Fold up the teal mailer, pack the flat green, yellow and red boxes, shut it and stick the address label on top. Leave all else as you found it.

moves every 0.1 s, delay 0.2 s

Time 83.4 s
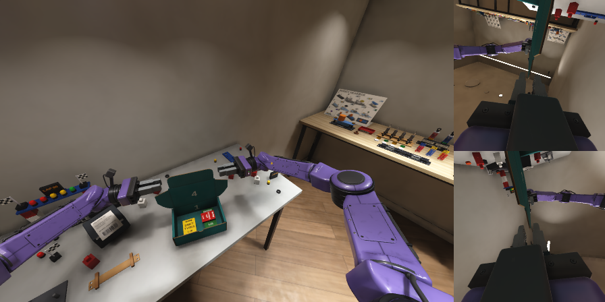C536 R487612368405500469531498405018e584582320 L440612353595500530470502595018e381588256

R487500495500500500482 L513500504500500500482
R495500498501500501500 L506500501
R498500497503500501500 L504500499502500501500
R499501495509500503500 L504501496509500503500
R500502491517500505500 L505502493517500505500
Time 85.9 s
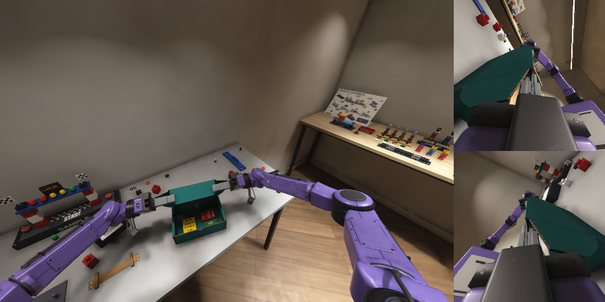C536 R484624357405499469484586549016e590596315 L449625345595500531516414451019e381606248

R503487501489500496500 L497488499490501497500
R507488504 L492487499494500498500
R516490508499500499500 L483490496499500499500
R526493510503499501500 L473493493503500501500
R532495510507500502500 L468496490507500502500
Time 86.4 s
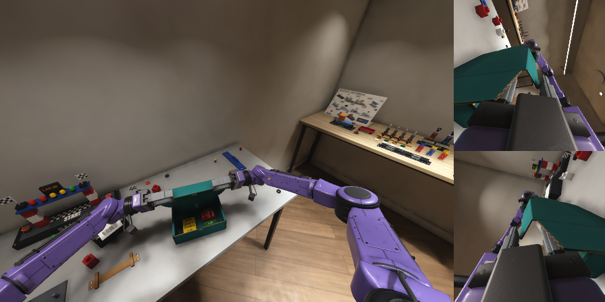C536 R485620357405500470489593536048e592593315 L448620345595500531512408464048e379602247

R532497510510499502500 L468497490509501504500e494499488
R524498507514496498500 L476498492510504509500
R517497506518492493500 L482496496510509517500
R514494507526486486500 L484494498513514527500
R516492509532482480500 L481492498515518535500
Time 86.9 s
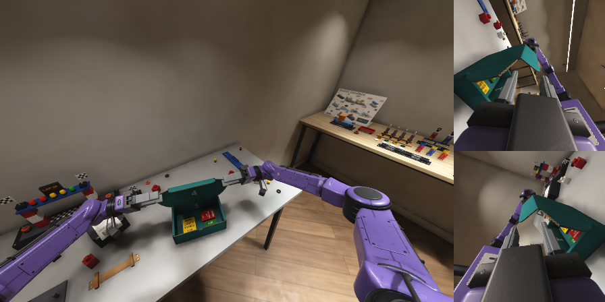C536 R498618361406504468487587548048e595590314 L436618341596504529517413453048e377600244

R519491511537480477500 L479492498517520540500
R519493511539480476478e488468508 L478492499518520542478
R512498512539480476500e485472508 L484498503518521542500
R503505512539479476500e483477507 L490505508518521542500
R494513513539479475500 L498513514518521542500
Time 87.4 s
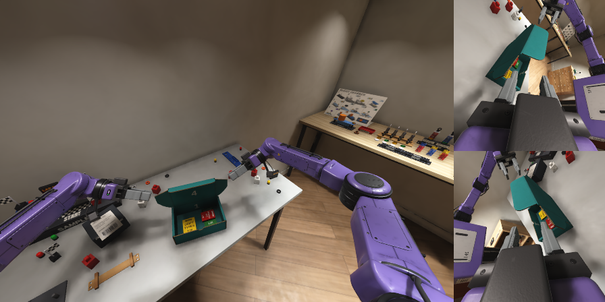C536 R505615365424550458491556583026e590577318 L427615341586550510541445427026e378585252

R489517513538480476500 L501517518518520541500e514483522
R488516512533483480500 L503516516516517536500
R490512508526487485500 L503512513512513528500
R494506505516492491500 L502507507507508517500
hold
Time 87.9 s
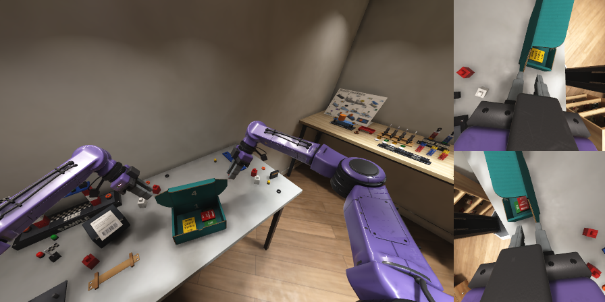C536 R502620371459589480475510596026e582569320 L426620347545589508535491407026e384577261

hold
hold
hold
R495511498502501501500 L504510501503501500500
R491522497504501501492 L508520503505502501492
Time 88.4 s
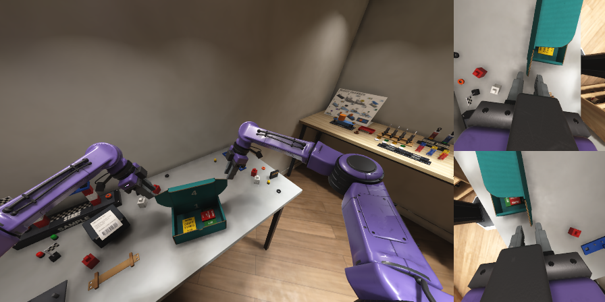C536 R501621372465593488471501596026e581568320 L426621348536593510531498405026e385576262

R489528497504501501500e501505500 L510527504e500515500
R491523498e499509501 L508523504e503513502
R494515499 L505516503501500500500
R496509499500500500482 L503509501501500500482
R498503499500501500500 L502503500501499500500
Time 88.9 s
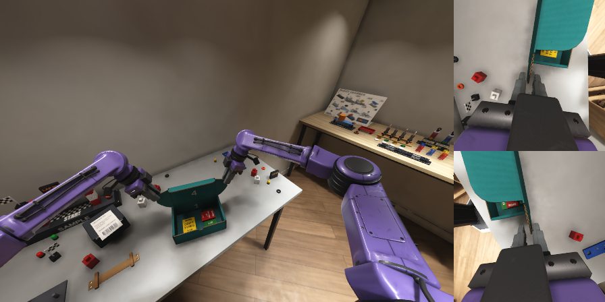C536 R498630371464593492472497596018e581572321 L429630349535593513529502404018e385581262

R499501498500503500500 L502502498500497500500
R500502496500508501500 L503502497500492500500
R500502495500514501500 L503503495500486500500
R500503491499522501500 L505503492500478499500
R500503489499529501500 L507503491500471499500e488496484
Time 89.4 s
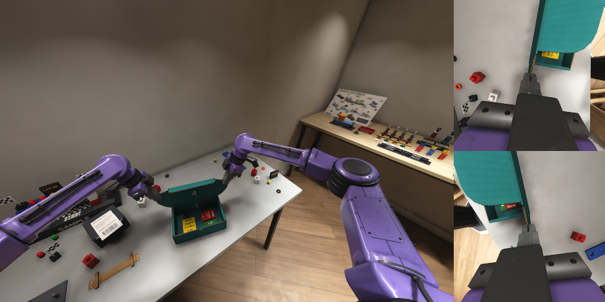C536 R498631370463593496479496598002e583571320 L430631349534593517537503407002e383581261

R498503487499533501500e513495494 L509503490500466499500e489495485
R497503487499534501500e512489493 L510503491499464499500e492494488
R496503488498534501500e506485495 L511503492499464499500
R495503488498534501500e502482496 L512503493499465499500
R493503488498535501500e495484499 L513503493500465499500
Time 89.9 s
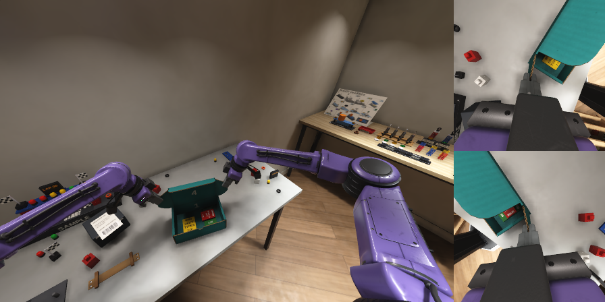C536 R497631366463592512521496598002e589567317 L432631345525592531573503432002e379578255

R493503488499535501500e492484500 L513503494500465499500
R492503489499534501500e486483502 L514503496500465498500
R491503489500534502500e483483503 L514504497501465498500
R490504490501534503500e479483504 L514504497502465499500
R490504489503534504500e476483504 L515505497504465499500
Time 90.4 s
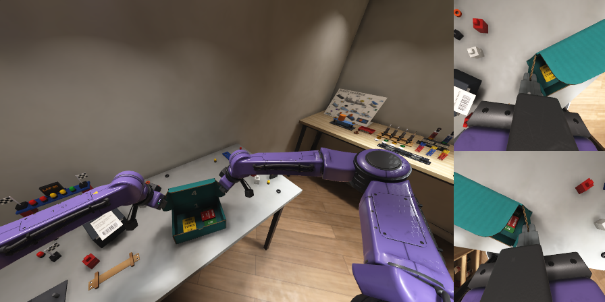C536 R495631361471591529568497574002e586559317 L438631342507591541598502479002e381573257

R490506489505533505500e473484504 L515506497507465499500
R491507489507532506500e472487504 L515508496510467499500
R495509489511522507500 L511510494513477501500
R500512489515511507500 L507512491516489503500
R503513489517503507500 L504514490518497505500
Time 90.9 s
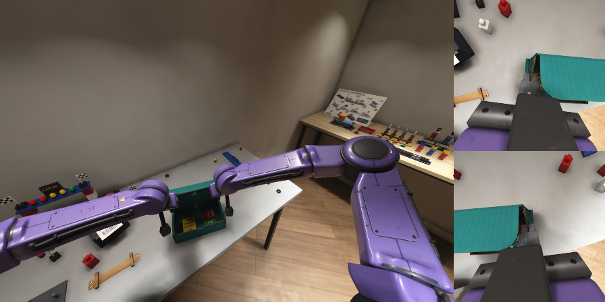C536 R491633356484586549595499531002e575553318 L444633340484586549595500531002e388569265

R504514489518501507500 L503515489519500506500
R504515490518501506500 L503515490519500506500
R504515490519500506500 L502515490519500506500e504520505
R503515491519500506500 L502516491519499506500
R503514492518500506518 L502515492518499506500
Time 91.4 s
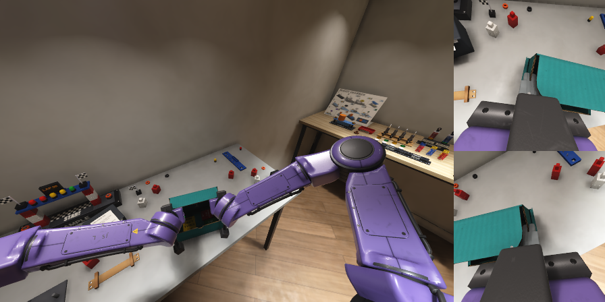C536 R492638351479567571596502526002e573557320 L446638336475567570594498535002e388573266

R502509493512500504500 L501510495513499504500
R502501492506500502500 L501505497
R504491485
R508486478499500499500
R515488484495497494500
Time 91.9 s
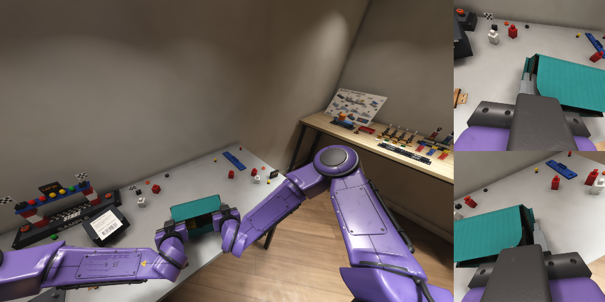C536 R493642347475550583596503527020e570563322 L447643333471550582594497535002e390579268

R522492496490492487500
R530495507484485478500e545465475
R533491510478478472500e548459466
R523484508476472470500e535458466
R509476504475469472500e515461472 L500500500
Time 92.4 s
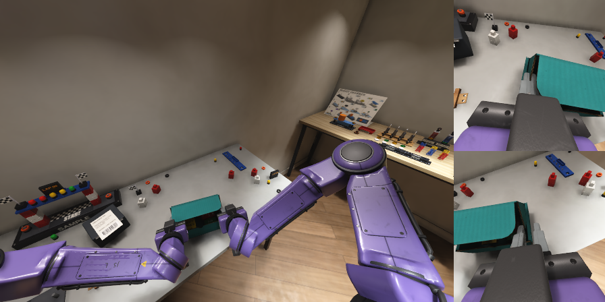C536 R503638344477568569590487542020e584552314 L447643333471550582594497535002e390580268

R498471502476467473500e498469483
R494468502475466474500e488480493
R490470501475464475500e479492505
R485473499475461478535e470500514
R473481495477458483500e460508522
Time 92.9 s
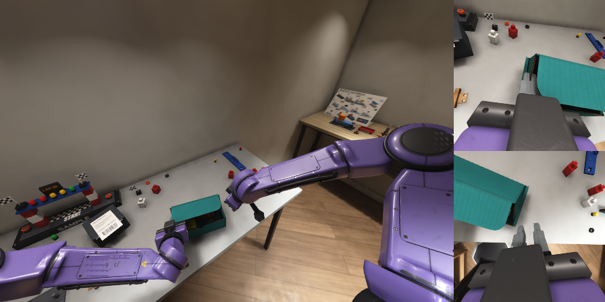C536 R505627346485593534555480581020e586540307 L447643333471550581594497535002e390580268

R461489494478456488500e450514525
R452495492479456491500e442520525
R450498491480458493500e436522521
R449505489485468495500e438522515
R450513487490481498500
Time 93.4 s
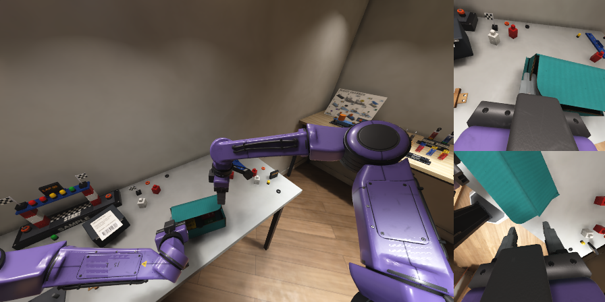C536 R491620344500600495492505600055e564546317 L447643333471550581594497535002e390580268

R457517487496492499500
R467517489
R480514494
R491513498
R498509500
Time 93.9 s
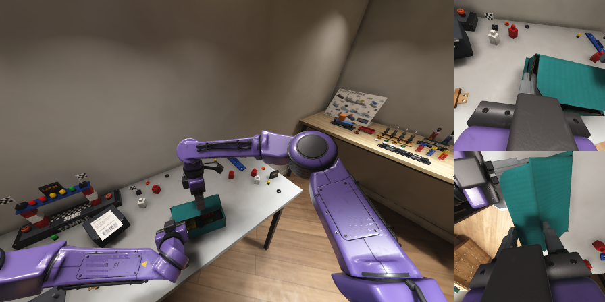C536 R472626339506598483469518593055e544552319 L447643333471550581594497535002e390580268

hold
hold
hold
hold
L500498501500500500518
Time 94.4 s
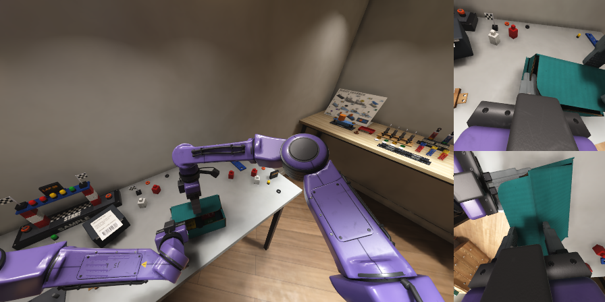C536 R470628338506599484470517594055e544553319 L447643333471550582594497535002e390580268

L500496500500499500500
L503491490
L505487480
L496490476496501499500
L481497482491502498500e477490475
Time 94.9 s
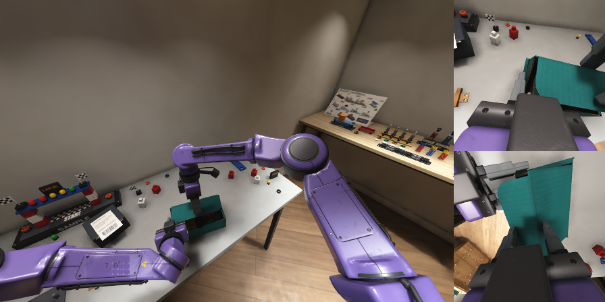C536 R470628338506599484469517594055e544553319 L448640329470550581593497536020e390579267

L464505493482504493500
L457510503474506487500
L460511516468508479500
L468509526466509473500e483485468
L474505534466509470500e495497490
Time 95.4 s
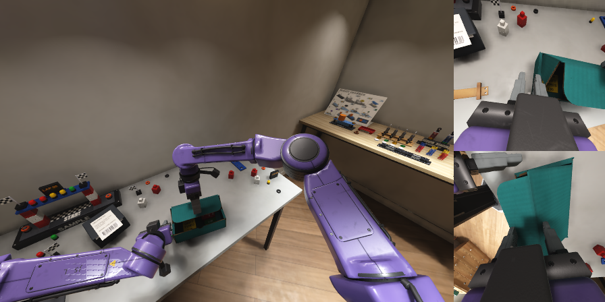C536 R471628338506599484470517594055e544553319 L433643329487578561595492530020e378571251

L477503536467508469500e504508509
L484504537470509468500e512519524
L493507537474510465480e521528536
L512511540486510460500e526541539
L529516543498509456500e531556536
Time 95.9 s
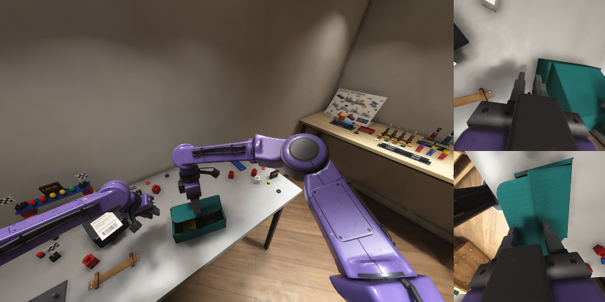C536 R471628338506599484470517594055e544553319 L425645343530593522589465529006e379575255

L540520543506506456500
L541520540509504459500
L542518533508502467500
L546516524506501477500
R500502501501499501500 L547513514504501487500
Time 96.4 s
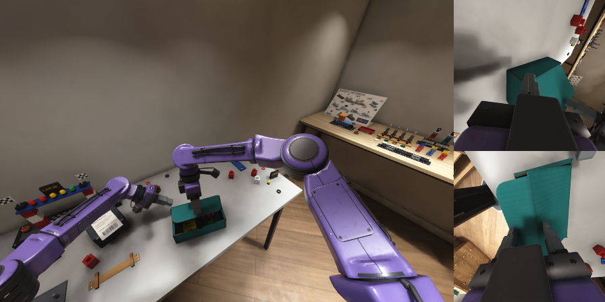C536 R471629338506599484470517594055e544553319 L440653361580557518554418518000e398599270

R499507504505498502500 L540509507
R498512505510498503503 L528505503
R499516504514499504500e510498501 L515503499
R499516502517500506500
R500516501518500507500
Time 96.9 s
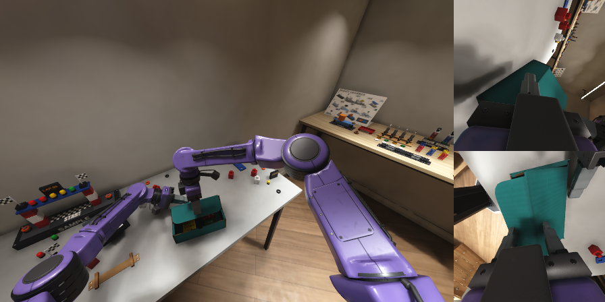C536 R470632340503600494467507594058e545553319 L455656365587546519544412515000e408604275

R500515501519500507500 L500500499
R500515502519500506500
R499515502519500506494
R499515502518500506500e498491495
R499514502516500506495e496493496
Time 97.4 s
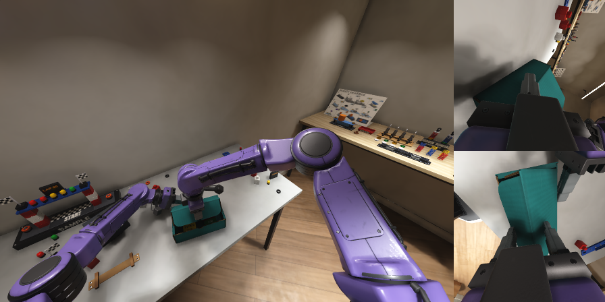C536 R470639341493597522468477592053e548548318 L455657364586547519544412515000e407604275

R499512501514500505500e494495496
R500511501512499504496
R500511500510499503500
R501511499506500502500
R501511499
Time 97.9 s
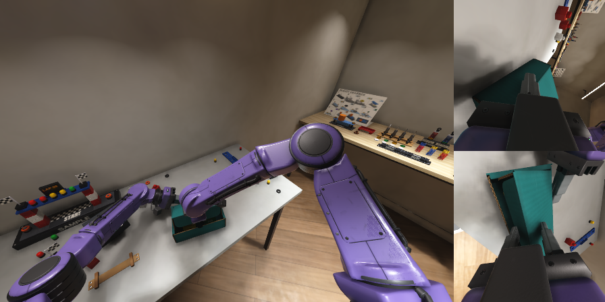C536 R470643340485589543471454584046e546545316 L455656365586547519545412515000e407604275

R501510500501500500504
R501510500
R501509501
hold
hold
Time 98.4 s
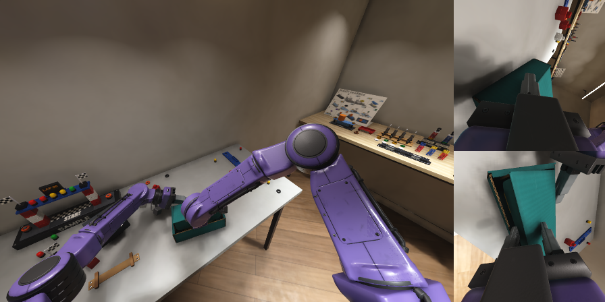C536 R470647339484588545471453583051e544545316 L455656365586547519544412515000e407604275

R500501501500501499497
hold
R500501501500500500490
R500501501499500500500
R500501501499500500508
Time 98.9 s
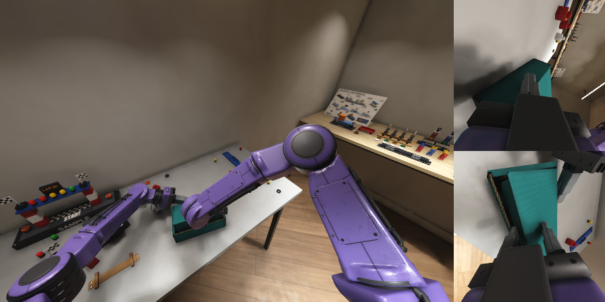C536 R470647339485588545471452583042e544546316 L455656364586547519544412515000e407604274

hold
hold
R501500498491500496500
R502500495482500493507e509511507
R503500493475500491500e510518510
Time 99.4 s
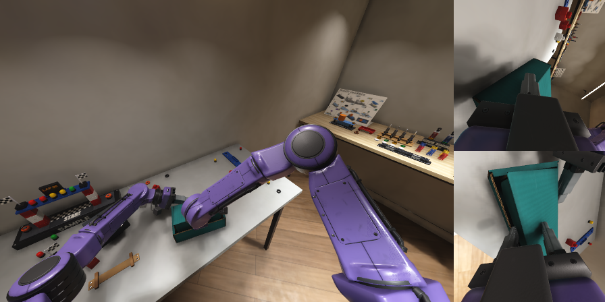C536 R470647339485589543470455584052e544546316 L455656364586547519544412515000e407604274

R503502492474500491506e507522511 L499499500
R502506492476500492500e501524510 L491493501
R502508494479500493500 L480485500500499500500
R501511496485500495500 L468475498
R500511497490500497500 L464469494500498500534
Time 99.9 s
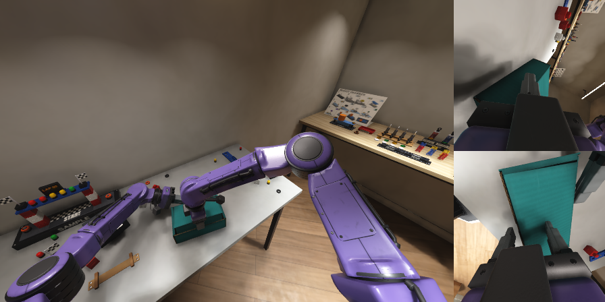C536 R471648336497600509467491594064e546555320 L453654364586547519545412515000e405603274

R500511498 L470473493500495500500e467489479
R500510499 L481483490500489500500e461494470
L485489487500479500500e452494455
L483488483501470501500e446488442
R500494499 L478486478501462501500
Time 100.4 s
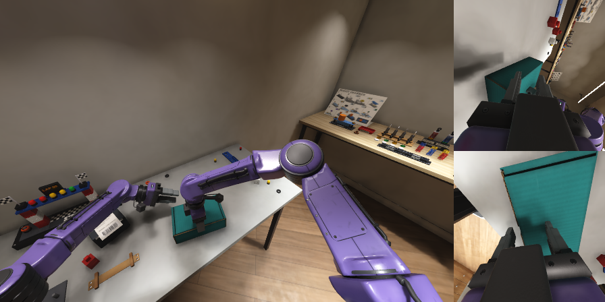C536 R472652335499600501467499594064e545559321 L441645361583547530543412521034e390599263

R500484499500500499472 L477484474501458501500
R500481500 L480485476501463500500
R501487501500501500500 L488487482502473499500
R502495502499503500500 L494491488502482499500
R501499503499503500500 L497495492501487499500
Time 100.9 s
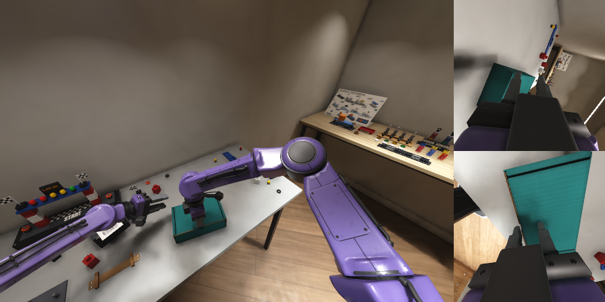C536 R472647336500600501467499595036e546556321 L432638351552547571526412540034e372584241

R501500502500503500500 L495495492500488499500
R501500501500503500500 L490496491500487500500e518437517
R501499500500504500500 L488494490500485501500e522441517
R503496504500511500500 L484492484500477501500e532434518
R506493508500520500500 L477488478500466501500e542432518
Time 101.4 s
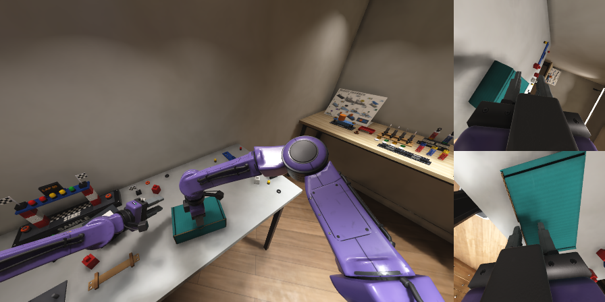C536 R472647336500600500472500596036e546556320 L430636347539546580518411542034e377560245

R508491511500528500500 L469486470500457502500
R510489512500533500500e505488496 L465486466500452503500
R510489512500534500500e504488496 L464490463500452503500
R510489513500535500500e504487495 L463495463500452502500
R509490514500534500500e502488495 L462500464500452502500
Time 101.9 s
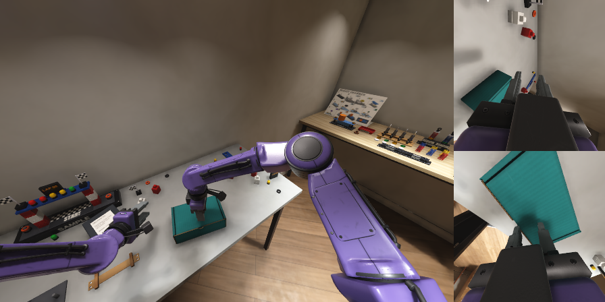C536 R475643340500600500512500599036e547551319 L417630335487545588492411544034e395535252

R509489514500535500500e502487494 L462503464500452502500
R509489514500534500500e501487494 L465509468500457502500
R510489513500534500500e501487494 L469515473500463501500
R509489513500534500500e500488494 L475527485500474500500
R509489513500534500500e500489494 L479537497499485500500
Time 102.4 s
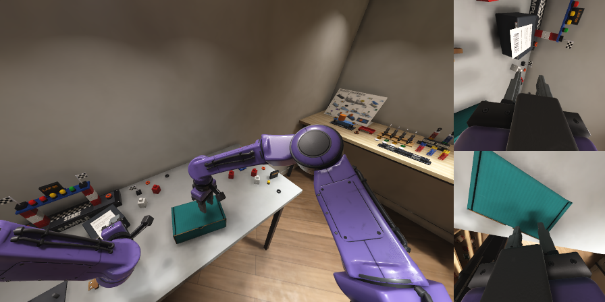C536 R479639346500600500560500580036e548546316 L401631320434543562468410529034e406534261

R509490513500534500500e499489494 L484537504499494500500
R508490512500532500500e499490494 L489529506
R507492509500526500500e499493495 L495516503
R506494506500518500500 L499507501
R504497503500509500500
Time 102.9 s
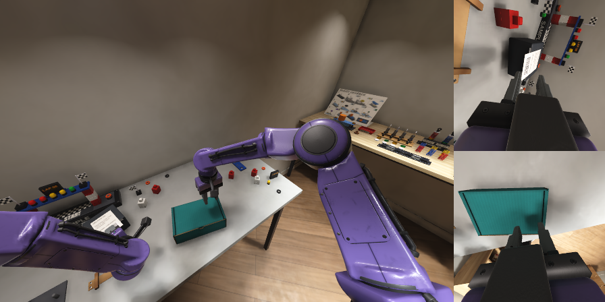C536 R483634352500600500591500541036e548541314 L394645320426544552464410525034e407544270

R502498501500504499500
hold
hold
hold
R500500500 L494503504
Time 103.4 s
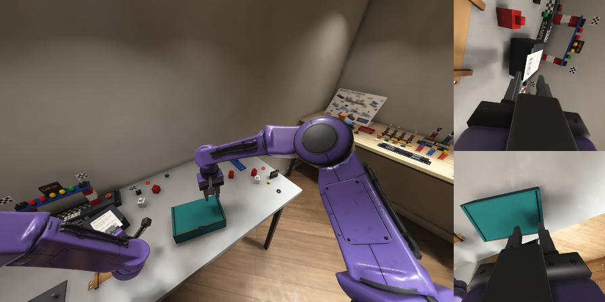C536 R484633353500600500594500533036e548540313 L394645321426544552464410525034e406545270

L488507509
L482510512
L482511513
L485509510
L490506507500500500466
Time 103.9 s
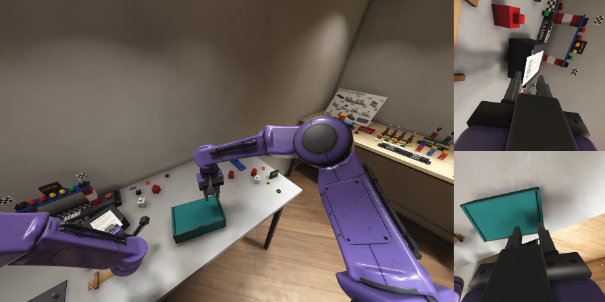C536 R484633353500600500594500533036e548540313 L389648324426544552464410525034e404548270

L495502503
hold
hold
hold
hold
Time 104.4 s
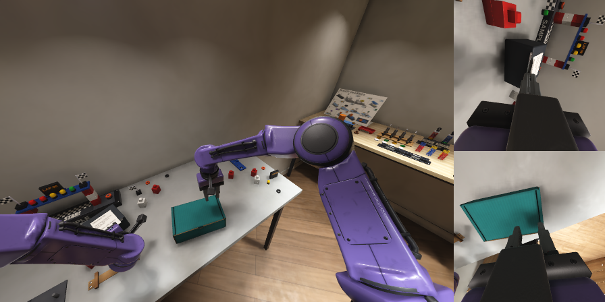C536 R484633353500600500594500533036e547540314 L385648326426543552465409524001e403549271

L500502500
L501500500
L502497499
L504489497
L507477495
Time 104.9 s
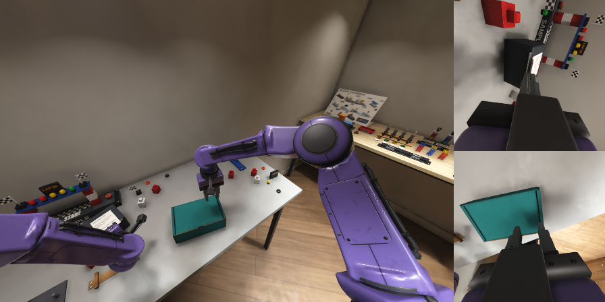C536 R484633353500600500594500533036e547540313 L386648326426543552465410524000e403548270

L510464493
L512456492500501500500
L514457496500505500500
L517464500500511500500
L522476507499521500500
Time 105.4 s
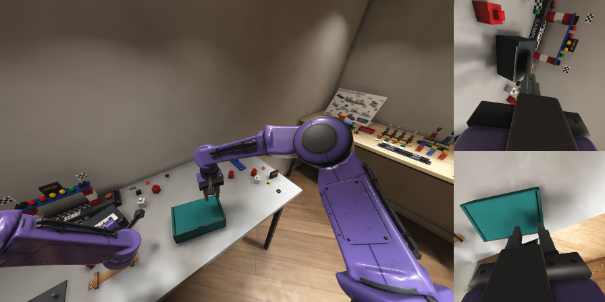C536 R484633353500600500594500533036e547540313 L391632324428544554465410526000e403537262

L527487511499529500500
L531495514498536501500
L533498514499538500500
L534499514498539500500
L535500513499539500500
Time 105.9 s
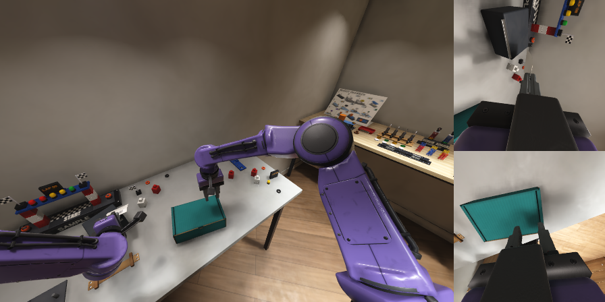C536 R484633353500600500594500533036e547540313 L403627329460545580482411541000e398531251

L536499513499539500500
L537499512499539500500
L536499511498539500500
L536500509498540500500
L536500507498540500500
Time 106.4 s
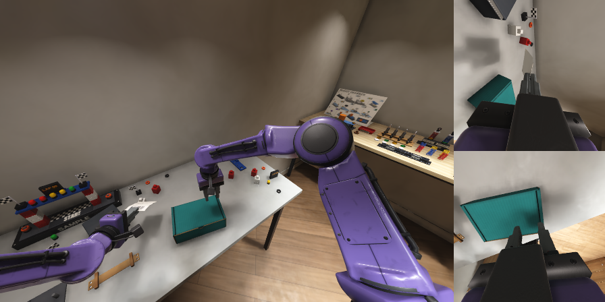C536 R484633353500600500594500533036e547540313 L418626334506546588505411546000e386536240

L536500506499539500500
L530500505499535501500
L522500505499531501500e474577487
L519499504498530501500e487560500
L523498503498533500500
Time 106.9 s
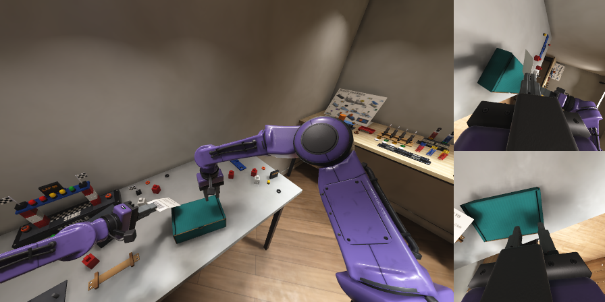C536 R484633353500600500594500533036e548540313 L433626337551549571531413538000e371563231

L530499504499536499500
L536501506499534498500
L540506508500529497500
L545513511501519497500
L545517513501511496500
